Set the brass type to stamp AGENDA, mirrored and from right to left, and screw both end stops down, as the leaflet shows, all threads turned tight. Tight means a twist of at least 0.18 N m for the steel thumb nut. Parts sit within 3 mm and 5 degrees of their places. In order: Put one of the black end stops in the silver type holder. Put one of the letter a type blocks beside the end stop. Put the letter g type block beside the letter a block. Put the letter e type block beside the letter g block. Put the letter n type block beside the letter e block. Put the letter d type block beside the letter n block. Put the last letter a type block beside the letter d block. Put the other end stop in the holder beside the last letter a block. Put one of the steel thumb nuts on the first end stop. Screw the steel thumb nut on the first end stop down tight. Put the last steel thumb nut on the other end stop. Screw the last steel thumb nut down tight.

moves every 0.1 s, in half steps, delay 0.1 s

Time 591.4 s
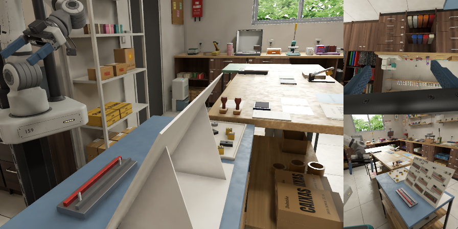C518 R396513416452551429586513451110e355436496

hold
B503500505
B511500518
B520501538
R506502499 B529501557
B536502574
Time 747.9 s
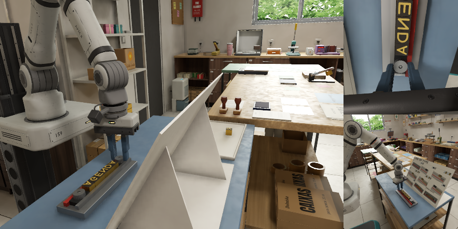C518 R463583402500600500405500532025e418455443

R505500497502616499500
R505500497502608499500
R505500497500570500500
hold
R502498499499504498500
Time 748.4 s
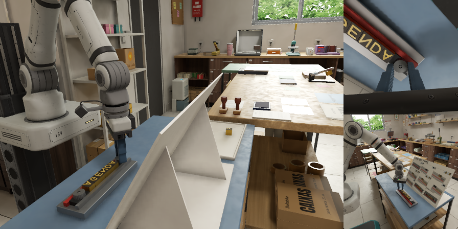C518 R464583402499600500460499592025e419456443

hold
R502500499499492498505
R501502502500454500500
R499504503500410500500
R495502503500388500500
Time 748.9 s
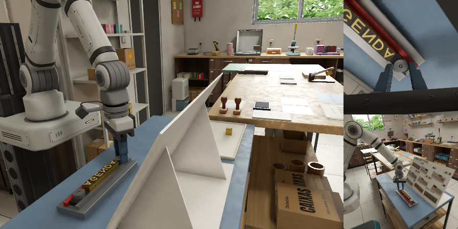C518 R464583402500600500449500586030e419456443

R493500504500384500500
R494500501500386500500
R496500500500386500500
R496498500500386500500
R496498500500396500489
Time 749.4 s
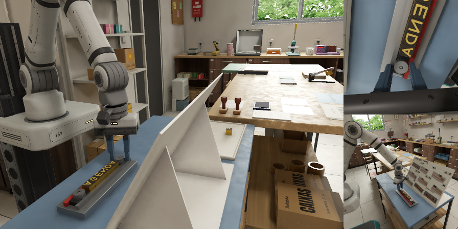C518 R463583402500600500401500489030e418456443

R497500499500460500500
R500500500500532500500
R504500500500582500500
R504500500500606500500
R506500499500616500493
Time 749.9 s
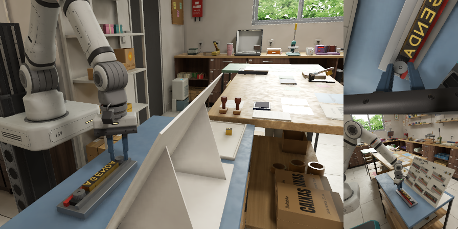C518 R463583402500600500401500485025e418455443

R506500499500612500500
R503500498499588498500
R503500498499562498500
R502500499500534500500
hold
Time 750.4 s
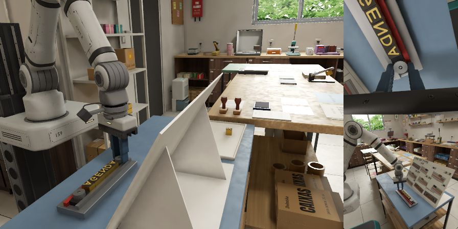C518 R464583402500600500424500565025e418456443

hold
hold
R502500499499524498500
R501500497499546498500
R501500497500554500500
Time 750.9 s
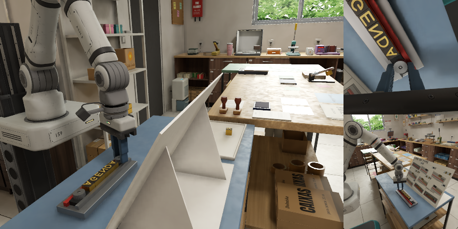C518 R464583402500600500435500576025e419456443

R501500497500550500500
R502500499500530500500
hold
hold
R502500499500502500510
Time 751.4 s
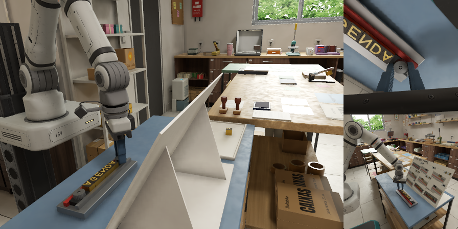C518 R464583402500600500458500591025e419456443

hold
R500500500
hold
hold
hold
hold
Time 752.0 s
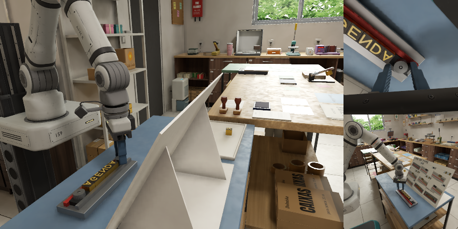C518 R464583402500600500459500591035e419456443

hold
hold
R498500501
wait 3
R499484498
R498466497502500499500
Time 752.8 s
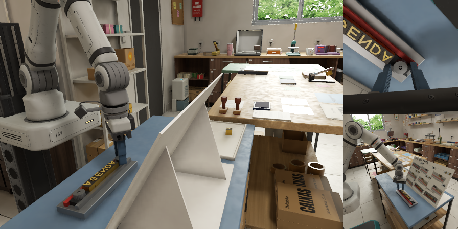C518 R464583402500600500459500591035e419456443

R490442494508502498500
R479424487516504495535
R462422476526506489500
R448430468535506481500
R441442458537506469500
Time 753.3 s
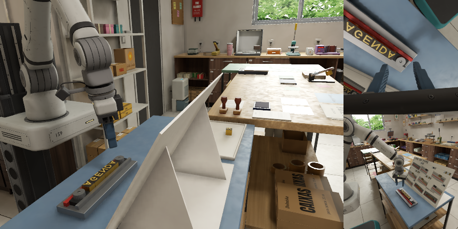C518 R458566398506599514462489592050e409451444

R440450454534504459500
R439456452524504451500
R440462449514504445500
R443466450506504443500
R449470453498504445500
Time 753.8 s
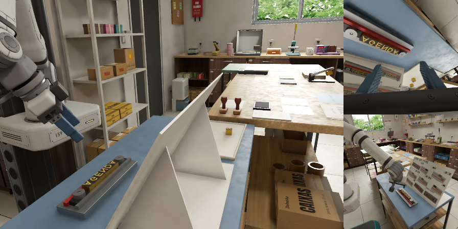C518 R442554386546582535459485590070e393450435

R463478464495504459500
R478486478494504474500
R492494491496502486500
R496500498
hold
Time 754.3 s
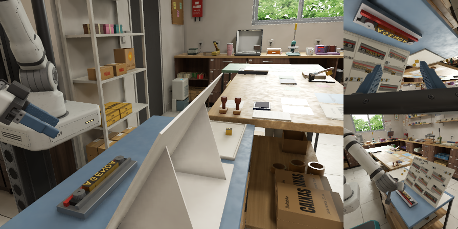C518 R435550379568567530459500591070e383451431

R500500500
hold
hold
hold
hold
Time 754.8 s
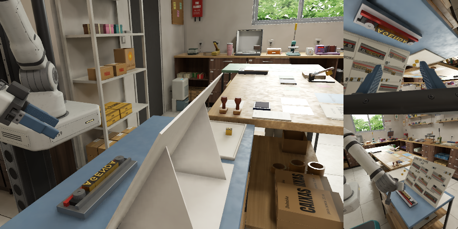C518 R435550379568567530459500591070e383451430

hold
hold
hold
hold
hold
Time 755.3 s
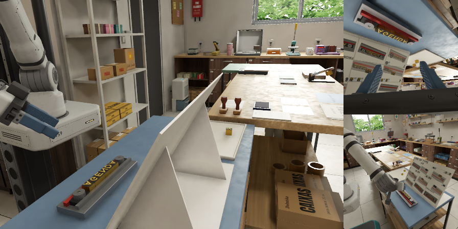C518 R435550379568567530459500591070e383451430

done
